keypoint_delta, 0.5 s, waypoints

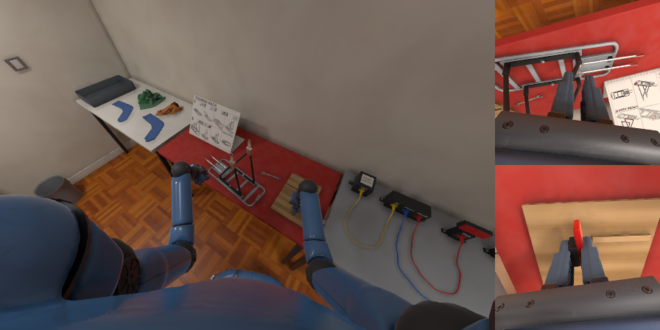R 261 842 365, 0 100 0, -90 0 44, 16. L -223 738 505, 22 86 45, -57 -26 78, 15. Base. Camera 901, 0 78 62, 100 0 0

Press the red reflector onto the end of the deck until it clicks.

R462493530488499519514499479 L500500500 B500500500
